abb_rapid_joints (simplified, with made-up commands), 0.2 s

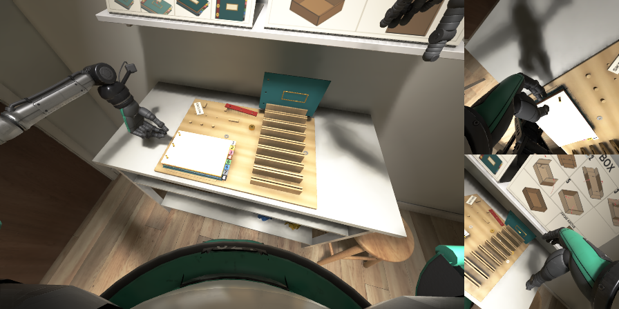R joints 109 76 -67 123 -94 94 -134, 413 -268 413, 0 0 -100, 100 0 0, 96, tips 15 -12 123, 21 106 124, 4 106 125, -13 107 122, -28 104 102. L joints 60 56 -62 82 91 -86 101, 490 254 85, -18 -80 -57, -6 -57 82, 16, tips 15 -31 124, 23 -63 125, 6 -63 125, -10 -41 65, -22 -39 59. Torso joints 302. Base. Head 1 52. Camera 103 2 525, 55 1 -83, 2 -100 0
T_ROB_R: MoveAbsJ [108.9,75.6,-67.1,122.6,-93.7,94.3,-134.2], v10, fine, tool0;
T_ROB_R: g_MoveTo 96.0;
T_ROB_R: Set_thumb [15.0,-12.0,123.1];
T_ROB_R: Set_index [21.1,105.6,124.2];
T_ROB_R: Set_middle [4.0,106.3,125.3];
T_ROB_R: Set_ring [-12.5,106.7,121.6];
T_ROB_R: Set_little [-28.1,104.4,102.2];
T_ROB_L: MoveAbsJ [59.7,56.1,-61.7,82.1,90.6,-85.9,100.6], v10, fine, tool0;
T_ROB_L: g_MoveTo 16.4;
T_ROB_L: Set_thumb [14.8,-31.3,124.2];
T_ROB_L: Set_index [23.3,-62.7,125.5];
T_ROB_L: Set_middle [6.4,-62.7,125.4];
T_ROB_L: Set_ring [-9.9,-40.8,64.6];
T_ROB_L: Set_little [-21.5,-39.4,58.7];
Set_torso [302.2];
Set_base [0.0,0.0,0.0];
Set_head [1.4,52.4];

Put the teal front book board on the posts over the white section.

T_ROB_L: MoveAbsJ [59.6,56.3,-61.6,82.5,90.6,-85.4,100.6], v10, fine, tool0;
T_ROB_L: Set_thumb [14.8,-31.4,124.2];
T_ROB_L: Set_index [23.2,-63.1,125.3];
T_ROB_L: Set_middle [6.4,-63.2,125.3];
T_ROB_L: Set_ring [-9.9,-40.8,65.5];
T_ROB_L: Set_little [-21.4,-39.5,58.6];
Set_base [-0.1,0.0,0.0];
